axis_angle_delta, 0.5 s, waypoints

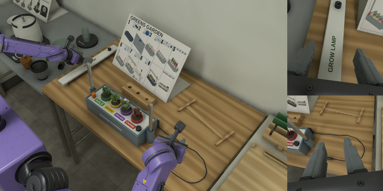R 453 -425 308, 73 30 -62, 37 -93 0, 32. L 636 368 86, 79 4 -61, 5 -100 0, 70. Base. Camera -16 -757 1133, 47 49 -73, 72 -70 0

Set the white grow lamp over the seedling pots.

right position: 0.0 0.0 0.0
left position: 0.9 0.2 -1.3; rotation: 0.32 -0.35 0.88 1.0; gripper: 7.3
base: 0.0 0.0 0.0
